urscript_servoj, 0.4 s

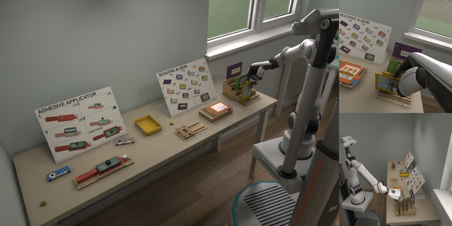R joints 25 -1 118 39 59 -78, 564 -30 145, 0 38 -92, 98 20 8, 4, tips 21 48 177, 22 85 178, 9 62 106, -14 57 94, -31 56 84. Torso joints 378. Base. Camera -716 944 924, 80 -25 -54, -32 -95 -4
servoj([0.4319, -0.0176, 2.0666, 0.6790, 1.0326, -1.3528])
rq_move(248)
set_thumb([0.021, 0.048, 0.177])
set_index([0.022, 0.085, 0.178])
set_middle([0.009, 0.062, 0.106])
set_ring([-0.014, 0.057, 0.094])
set_little([-0.031, 0.056, 0.084])
set_torso([0.378])
set_base([0.000, 0.000, 0.0000])

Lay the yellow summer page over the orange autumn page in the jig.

servoj([0.4318, -0.0183, 2.0667, 0.6772, 1.0340, -1.3516])
rq_move(255)
set_thumb([0.021, 0.053, 0.177])
set_index([0.023, 0.080, 0.178])
set_little([-0.030, 0.056, 0.084])
